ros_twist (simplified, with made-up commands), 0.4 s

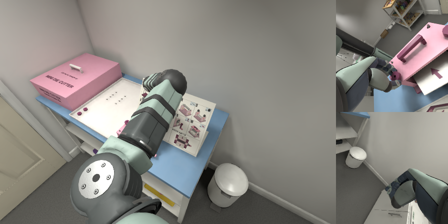R 393 -411 243, -1 0 -100, 94 35 -1, 0, tips 18 37 68, 15 38 104, 5 37 62, -9 34 56. L 297 494 124, 0 -1 -100, 86 51 -1, 19, tips 12 -24 104, 19 -56 105, 6 -55 105, -9 -36 47. Base. Head 54 46. Camera 103 66 754, 40 57 -72, 81 -58 0

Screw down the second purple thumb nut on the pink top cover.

right_twist: {linear: {x: 0.000, y: -0.003, z: -0.001}, angular: {x: 0.00, y: 0.00, z: 0.00}}
right_gripper: {position: 0.000}
right_thumb: {thumb_x: 0.000, thumb_y: 0.000, thumb_z: 0.000}
right_index: {index_x: 0.000, index_y: 0.000, index_z: 0.000}
right_middle: {middle_x: 0.000, middle_y: 0.000, middle_z: 0.000}
right_ring: {ring_x: 0.000, ring_y: 0.000, ring_z: 0.000}
left_twist: {linear: {x: 0.002, y: -0.005, z: 0.002}, angular: {x: -0.01, y: 0.00, z: -0.89}}
left_gripper: {position: 0.022}
left_thumb: {thumb_x: -0.003, thumb_y: 0.022, thumb_z: 0.003}
left_index: {index_x: 0.000, index_y: -0.012, index_z: 0.002}
left_middle: {middle_x: 0.000, middle_y: -0.021, middle_z: 0.006}
left_ring: {ring_x: 0.000, ring_y: 0.000, ring_z: 0.000}
cmd_vel: {linear: {x: 0.000, y: 0.000}, angular: {z: 0.000}}
head: {pan: 0.00, tilt: 0.00}
